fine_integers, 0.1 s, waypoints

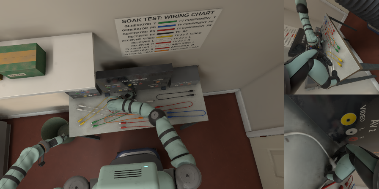R 544 -34 -1, -20 -36 -91, 78 -62 7, 7, tips 14 26 89, 15 55 91, 5 36 62. L 342 397 124, 39 12 -91, -30 95 0, 9, tips 15 -24 91, 15 -55 91, 5 -36 62. Base. Camera 224 -50 1218, 28 -4 -96, -12 -99 0
54350,-3414,-93,25752,12216,-5038,713,1375,2583,8927,1486,5476,9119,456,3635,6248,34206,39734,12352,-4125,26957,831,856,1482,-2430,9061,1458,-5452,9127,521,-3639,6233,0,0,0

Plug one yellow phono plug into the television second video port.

54327,-3460,-166,25679,12455,-5089,869,1446,2436,9033,1479,5476,9119,548,3644,6293,34263,39761,12313,-4315,26973,826,869,1472,-2402,9058,1445,-5465,9132,485,-3651,6277,60,-62,5
